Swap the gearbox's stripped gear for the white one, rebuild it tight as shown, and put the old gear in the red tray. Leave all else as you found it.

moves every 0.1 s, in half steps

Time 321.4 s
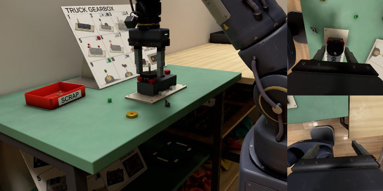C518 R596514487500600500562500578110e666461451 L504549451500600499420500560064e515466378

L499462498503500500500
L499452498
L498454491
L494464472
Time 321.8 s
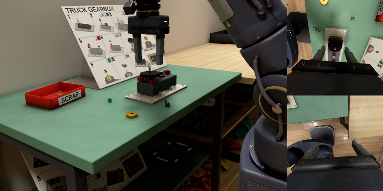C518 R596514487500600500562500578110e666461451 L503539450500600501420500560064e517464375

L485482446
L476504418
L472524401
L469538398
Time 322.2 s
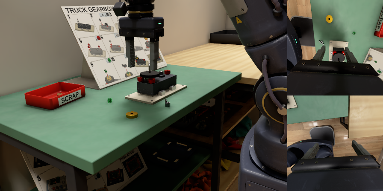C518 R596514487500600500562500578110e666461451 L498542433500600501420499560064e520460363

L470548400
L474556407
L478558419
L485554444
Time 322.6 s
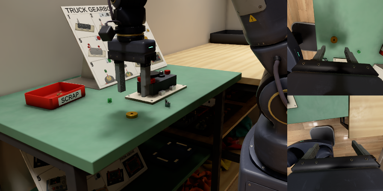C518 R596514487500600500562500578110e666460451 L492554415500600501420500560064e523459353

L492542469
L498522487
hold
hold
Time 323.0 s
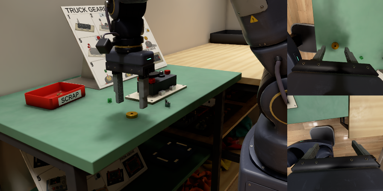C518 R596514487500600500562500578110e666460451 L491558412500600501420500560064e523459352

L500516500498500501478
L500534500
L502538499
L503526498
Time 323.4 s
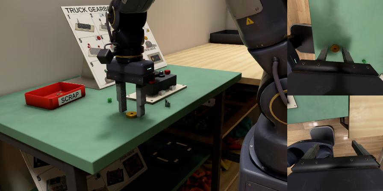C518 R596514487500600500562500578110e666461451 L491563412500600500420500560046e520461354

L500512497
hold
hold
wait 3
L502500499500498500478
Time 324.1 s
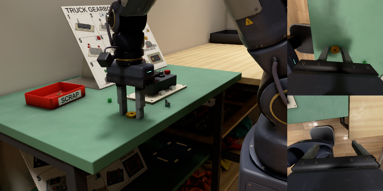C518 R596514487500600500562500578110e666461451 L491565412500600500420500560042e519461355

hold
hold
hold
hold
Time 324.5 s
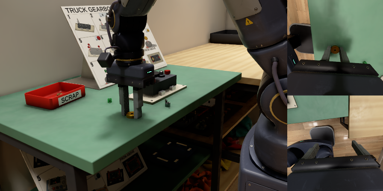C518 R596514487500600500562500578110e666461451 L491565412500600500420500560028e519461355

hold
L502494499
L502486499
L502466506
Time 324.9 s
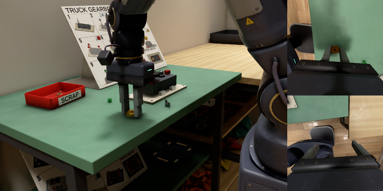C518 R596514487500600500562500578110e666461451 L491564412500600500420500560028e520461354

L505440514
L509424528
L516424545
L521430562
